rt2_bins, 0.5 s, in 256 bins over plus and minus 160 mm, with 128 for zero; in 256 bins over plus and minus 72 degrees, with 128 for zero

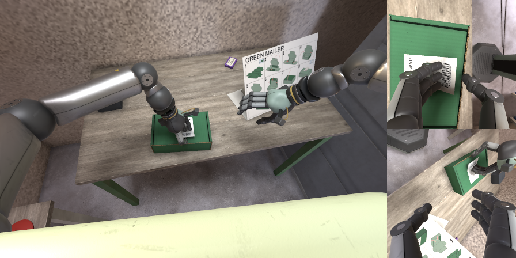R 480 -254 1020, 22 54 -81, 30 75 58, 80, tips 0 -49 145, 23 48 147, 0 48 147, -23 48 146. L 487 -8 901, -4 -29 -96, -100 1 4, 38, tips 0 30 145, 23 -26 147, 0 -26 147, -23 -27 145. Base. Head -6 58. Camera 121 -9 1540, 52 -5 -85, -10 -99 0

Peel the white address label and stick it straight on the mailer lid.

0 128 128 128 128 128 128 93 128 128 128 128 128 128 128 128 128 128 128 128 124 128 137 128 128 128 140 128 135 127 128 121 128 128 121 128 128 115 127 128 128 128 128 128
